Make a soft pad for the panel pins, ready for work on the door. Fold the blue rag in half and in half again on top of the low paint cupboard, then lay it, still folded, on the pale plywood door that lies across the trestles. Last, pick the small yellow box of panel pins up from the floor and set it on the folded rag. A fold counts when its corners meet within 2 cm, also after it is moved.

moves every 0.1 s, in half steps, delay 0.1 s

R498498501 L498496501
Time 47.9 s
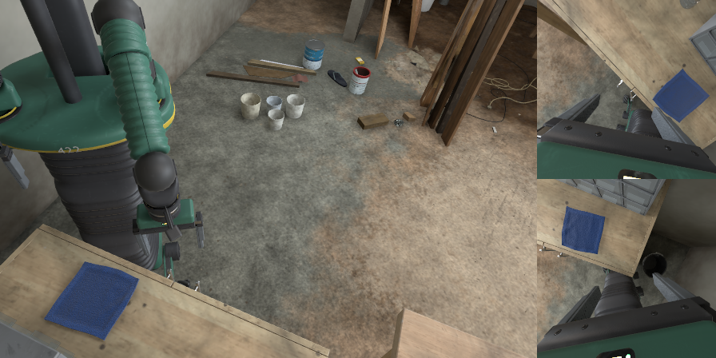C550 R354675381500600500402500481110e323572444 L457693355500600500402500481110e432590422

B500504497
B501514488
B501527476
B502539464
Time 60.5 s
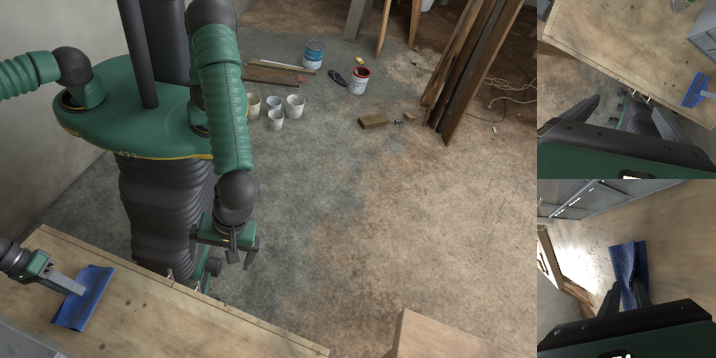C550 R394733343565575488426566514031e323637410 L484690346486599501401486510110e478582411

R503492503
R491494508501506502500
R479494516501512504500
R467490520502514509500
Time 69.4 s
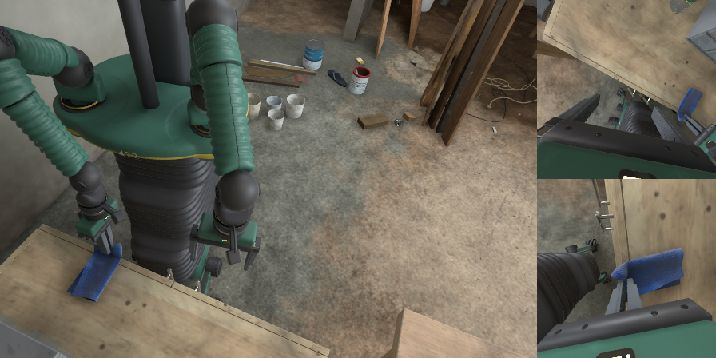C550 R402734375496599486473486405007e371600408 L484690346486599501401486510110e478582411

R487460469516504494500
R486464462517500496500
R487470458519500494500
R489478457522500492500
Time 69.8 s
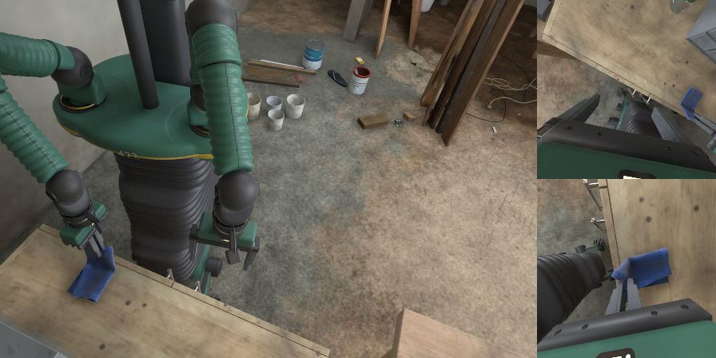C550 R400726368499600498470498405007e359603407 L484690346486599501401486510110e478582411

R488488455523500493500
R488500455523500493500
R487512458520500493500
R490522464516500494500
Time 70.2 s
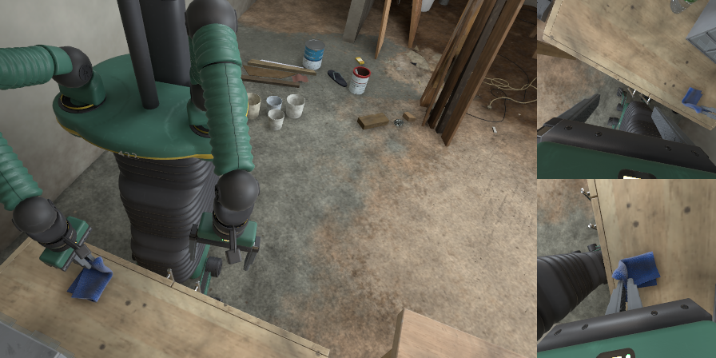C550 R397724358505599515471516406007e354614401 L484690346486599501401486510110e478582411

R492530473512500495500
R494532478510500496500
R494530484507500499500
R495522488504500499500
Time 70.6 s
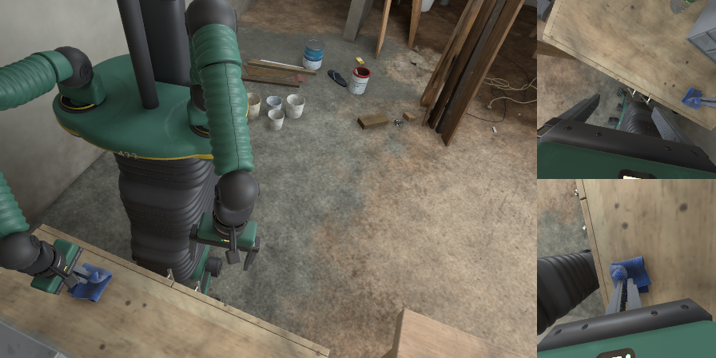C550 R396730351509596526472527408007e356628395 L484690346486599501401486510110e478582411

R499512496
hold
hold
R497496503
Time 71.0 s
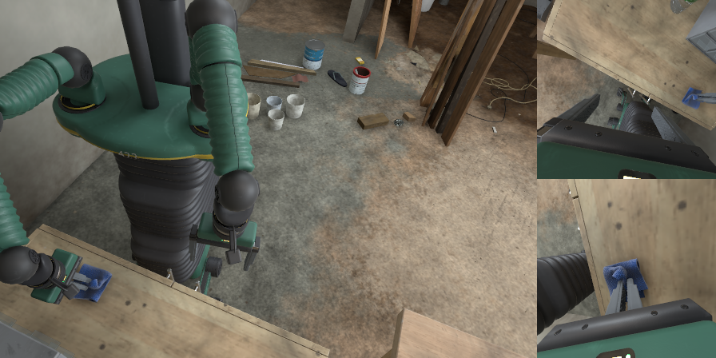C550 R395733349509596528472530409007e357633393 L484690346486599501401486510110e478582411

R497494503
R499486508496500501500
R502476514491500502500
R504464523487500503500e483448520
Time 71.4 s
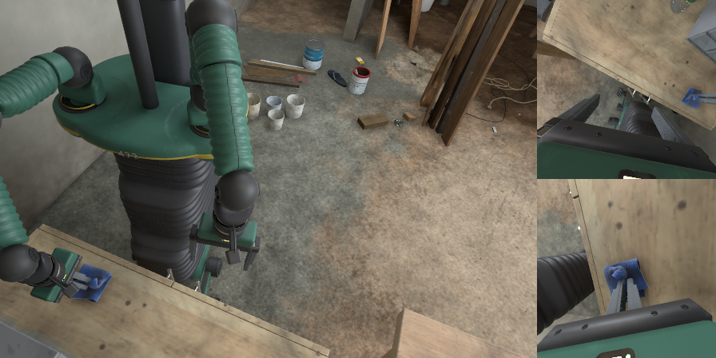C550 R395732350509596527472528408007e357631394 L484690346486599502401486510110e478582411

R506458532483498504500e484436527
R509464540477498507500e492422536
R510474545471500509500e507414542
R509486547467500510500e524416543
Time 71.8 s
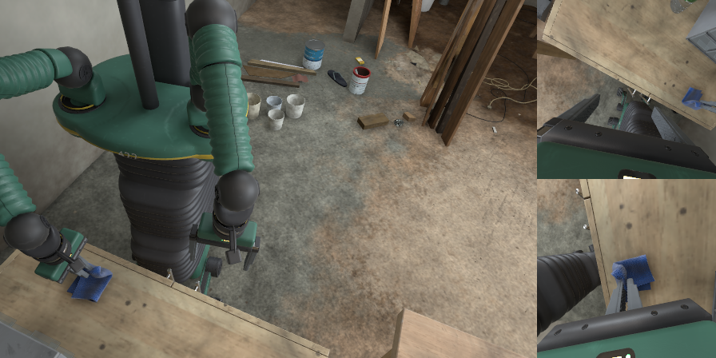C550 R397726354505598516472517406007e354617400 L484690346486599502401486510110e478583411

R509498547465500512500e541424541
R510506545465500512500e564434537
R510512542465500512500
R509518540467500510500
